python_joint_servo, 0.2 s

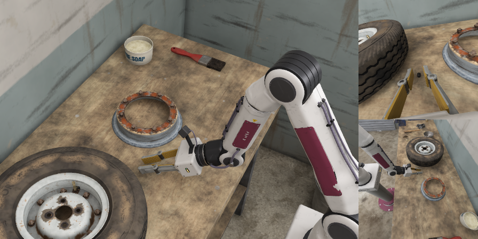R joints 9 31 136 151 50 8, 594 12 36, 84 24 -49, 26 -96 -1, 27. Camera 134 782 1167, 29 -63 -72, -88 -46 4
arm.servo_j([0.157, 0.548, 2.382, 2.643, 0.871, 0.133])
arm.gripper.move(0.027)

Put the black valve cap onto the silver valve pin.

arm.servo_j([0.114, 0.583, 2.377, 2.754, 0.890, 0.082])
